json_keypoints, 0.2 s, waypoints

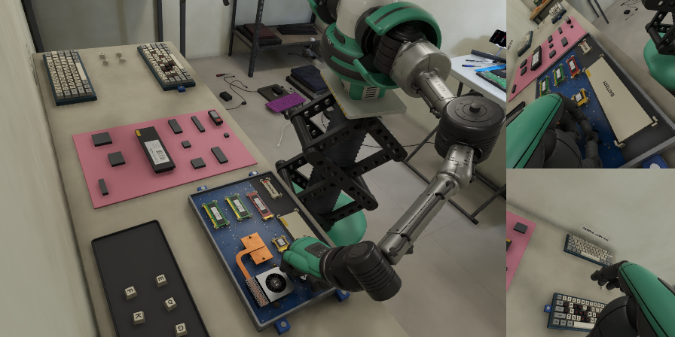R 490 -87 290, 0 0 -100, 100 0 0, 96, tips 15 -12 123, 21 106 124, 4 106 125, -13 107 122, -28 104 102. L 332 617 22, 1 0 -100, -35 94 0, 3, tips 17 -34 106, 18 -60 108, 6 -44 73, -10 -40 65, -22 -40 58. Base. Camera 568 937 620, -21 -71 -67, -98 16 14
{"right": {"points": [489.5, -86.7, 410.3, 431.6, -86.5, 290.3, 547.6, -86.6, 290.4], "thumb": [14.9, -12.0, 123.1], "index": [21.1, 105.7, 124.2], "middle": [3.9, 106.3, 125.3], "ring": [-12.5, 106.7, 121.6], "little": [-28.1, 104.4, 102.2]}, "left": {"points": [330.9, 616.8, 141.7, 327.7, 627.8, 21.7, 335.7, 606.2, 21.7], "thumb": [17.3, -34.4, 106.2], "index": [18.1, -60.4, 108.2], "middle": [6.4, -44.5, 72.6], "ring": [-9.6, -39.5, 65.4], "little": [-21.8, -39.7, 58.5]}, "base": [0.0, 0.0, 0.000]}

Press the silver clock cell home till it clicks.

{"right": {"points": [489.7, -86.3, 410.0, 431.7, -86.3, 290.0, 547.7, -86.3, 290.0]}, "left": {"points": [331.6, 615.9, 136.3, 328.4, 626.5, 16.4, 335.3, 607.7, 16.2], "thumb": [18.3, -38.4, 104.2], "index": [19.1, -56.4, 106.2], "middle": [6.4, -43.5, 72.6], "ring": [-9.6, -40.5, 64.4], "little": [-21.7, -39.8, 58.8]}, "base": [0.9, 0.0, 0.000]}
